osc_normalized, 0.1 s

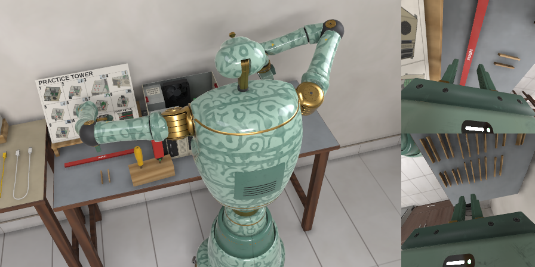R 356 -207 1052, 1 -25 -97, 100 2 0, 14. L 402 583 864, -1 0 -100, -100 -2 1, 44. Base. Camera -1016 330 2238, 70 -11 -70, -21 -98 -6

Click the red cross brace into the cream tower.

[0.023, -0.137, 0.028, 0.000, 0.000, 0.000, 0.75, 0.000, 0.000, 0.000, 0.000, 0.000, 0.000, 0.20, 0.000, 0.000, 0.000]
